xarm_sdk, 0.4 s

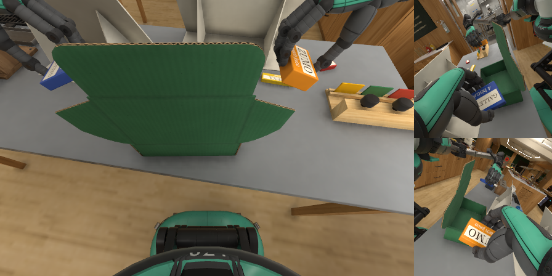R 436 -164 209, -21 30 -93, 13 95 27, 45, tips 14 17 125, 21 78 125, 4 78 125, -12 78 122, -28 77 109. L 431 261 210, -19 -31 -93, -16 95 -28, 50, tips 15 -14 124, 21 -79 125, 4 -79 125, -13 -79 121, -27 -77 109. Base. Head 0 47. Camera 189 0 394, 46 0 -89, 0 -100 0
right.set_servo_cartesian([436.2, -164.4, 209.0, 163.6, -13.6, 176.3])
right.set_gripper_position(402)
right.move_thumb(14.4, 17.5, 124.5)
right.move_index(20.7, 78.0, 125.2)
right.move_middle(3.7, 77.8, 125.3)
right.move_ring(-12.3, 77.6, 121.5)
right.move_little(-27.5, 76.9, 108.9)
left.set_servo_cartesian([431.5, 261.3, 210.2, -163.3, -13.5, -174.2])
left.set_gripper_position(442)
left.move_thumb(14.7, -14.4, 124.3)
left.move_index(20.7, -79.3, 125.1)
left.move_middle(3.8, -79.3, 125.0)
left.move_ring(-12.8, -78.8, 121.2)
left.move_little(-27.5, -76.7, 109.1)
base.move(0.0, 0.0, 0.0)
head.move(0.1, 46.9)

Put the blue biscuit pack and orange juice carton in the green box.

right.set_servo_cartesian([436.4, -164.4, 209.1, 163.6, -13.6, 176.3])
right.set_gripper_position(273)
right.move_thumb(13.9, 32.0, 121.6)
right.move_index(20.7, 71.5, 125.0)
right.move_middle(3.8, 73.1, 124.3)
right.move_ring(-12.6, 75.2, 121.6)
right.move_little(-27.3, 76.8, 109.0)
left.set_servo_cartesian([429.0, 237.3, 197.6, -165.6, -13.0, -174.7])
left.set_gripper_position(309)
left.move_thumb(14.7, -29.4, 122.3)
left.move_index(20.7, -71.6, 124.3)
left.move_middle(4.0, -74.7, 124.3)
left.move_ring(-12.6, -77.0, 121.3)
left.move_little(-27.4, -76.0, 109.1)
base.move(-0.1, 0.0, 0.0)
head.move(0.2, 46.9)
